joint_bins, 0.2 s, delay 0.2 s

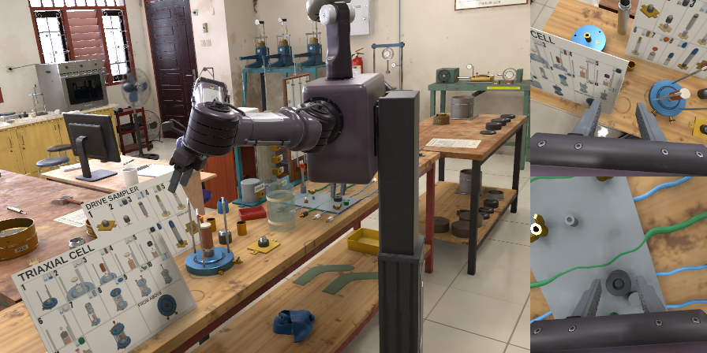R joints 92 98 -138 74 -35 9 -77, 256 -682 42, 15 -9 -98, -51 -86 0, 50. L joints 117 69 -97 133 -83 -8 -26, 457 244 375, 50 0 -87, 0 -100 0, 50. Torso joints 811. Base. Camera -287 1324 759, 39 -88 -28, -92 -38 -8

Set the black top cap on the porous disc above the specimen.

128 128 127 128 129 128 129 115 128 128 128 128 128 128 128 115 128 128 128 128
